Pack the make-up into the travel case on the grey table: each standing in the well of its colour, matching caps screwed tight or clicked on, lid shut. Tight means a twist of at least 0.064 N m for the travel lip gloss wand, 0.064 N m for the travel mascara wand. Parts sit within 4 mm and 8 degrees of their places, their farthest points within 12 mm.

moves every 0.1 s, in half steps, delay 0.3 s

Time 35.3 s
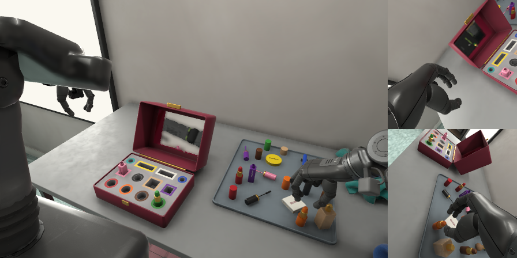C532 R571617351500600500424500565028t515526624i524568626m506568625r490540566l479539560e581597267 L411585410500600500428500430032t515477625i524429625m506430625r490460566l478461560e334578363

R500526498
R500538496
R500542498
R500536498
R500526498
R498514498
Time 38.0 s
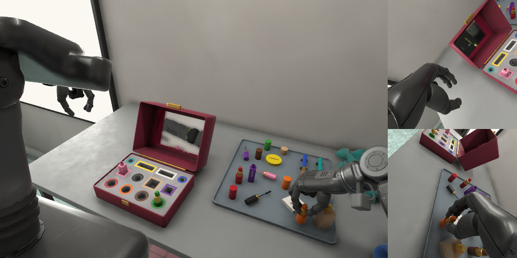C532 R571625351500600500424500565010t514534624i524558626m506559625r490540563l479539558e580598264 L411585410500600500428500430032t515477625i524429625m506430625r490460566l478461560e334578363

R395458517500514500500t502509498r500500497l500500498
R391458518500514500500r500501497l500500498
R389458516500514500500l500500498
R389460516500514500500t502509497i498494498l500501498
R387466516500514500500r500501499
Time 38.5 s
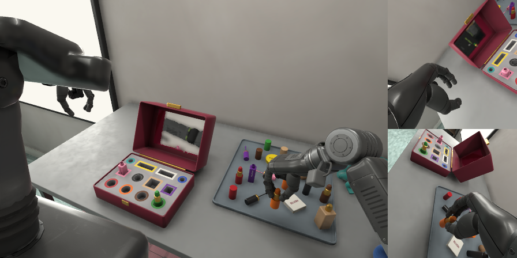C532 R550614354500600500431500572009t515534624i524558625m506558625r490540559l479540554e581597269 L411585410500600500428500430032t515477625i524429625m506430625r490460566l478461560e334578363

R389470518500514502500t502510497m500496498l500501499e484498587
R387478518500514502500r499501499l500501499e479494593
R385482518500514500500i499493498r499501499
R385490516500516500500t502511497
R383494518500516500500r500501499
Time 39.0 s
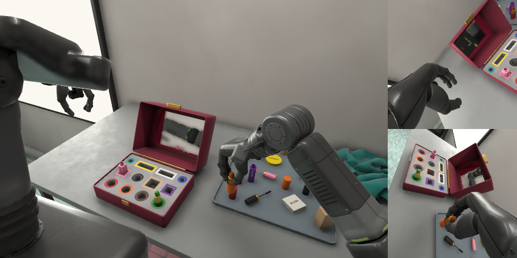C532 R521605359500600500440500580009t515534624i524558625m506558625r490541557l478541552e579599288 L411585410500600500428500430032t515477625i524429625m506430625r490460566l478461560e334578363

R385502516500514500500
R385510516502514502500
R387516516502516502500
R387520516500516500500
R387520518500514500500
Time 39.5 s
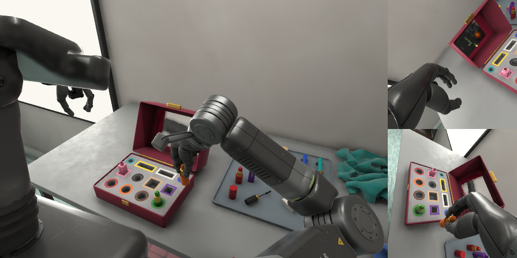C532 R490605364501600499451501587009t515534624i524558626m506558625r490543556l478541551e567596316 L411585410500600500429500430032t515477625i524429625m506430625r490460566l478461560e334578363

R393520516500514500500
R405518513502512502500e419480556
R416516510502510502500e436458541
R440516507502508500500e457456526
R468518504e479472511
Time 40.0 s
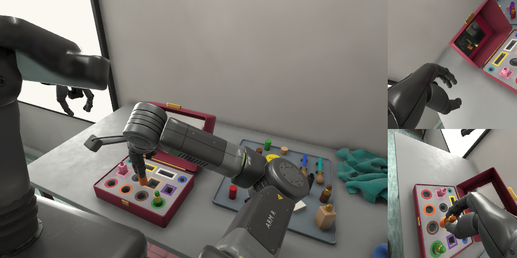C532 R461610369501600499463501593009t515534624i524558626m506558625r490543556l478541551e544594339 L411585410501600500429500430032t515477625i524429625m506430625r490460566l478461560e334578363

R488516501500502502500i498492497e494490502
R498508498
hold
hold
hold
